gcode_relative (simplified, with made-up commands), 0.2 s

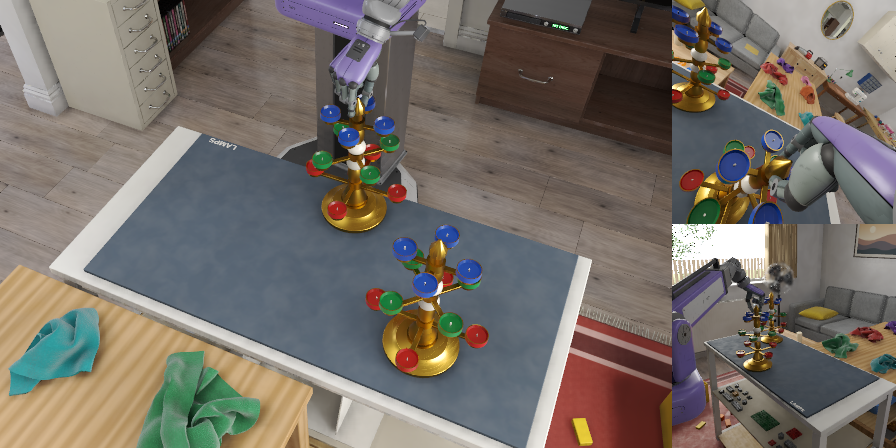R 512 373 313, -1 1 -100, 99 -14 -1, 6, tips 14 28 121, 15 66 123, 7 32 75, -8 28 69, -16 30 59. Base. Camera 1416 890 1163, -55 -35 -76, -53 85 0

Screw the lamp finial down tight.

G91 G1 X-0.1 Y-0.5 Z0.1 A-0.2 B0.1 C-25.2 S0.0
M100 (middle) 0.0 0.1 -1.3
M100 (ring) 0.1 0.0 -1.4
M100 (little) -0.6 0.9 -1.5
